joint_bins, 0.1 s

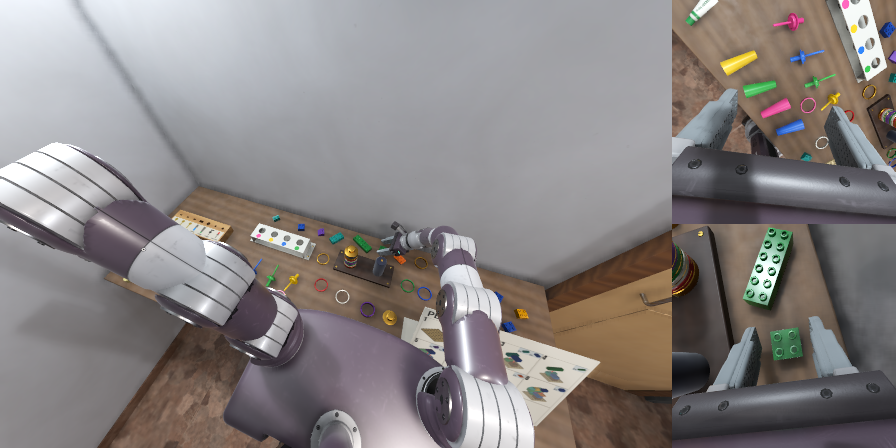R joints -6 94 0 52 62 46 52, 570 3 35, 6 64 -77, 100 -9 0, 52. L joints 88 14 17 114 28 38 117, 139 528 324, 29 1 -96, 71 -68 20, 94. Torso joints 821. Base. Camera 12 28 908, 56 20 -80, 34 -94 0

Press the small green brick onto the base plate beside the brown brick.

128 131 127 125 128 128 129 142 128 128 128 128 128 128 128 255 128 128 128 128
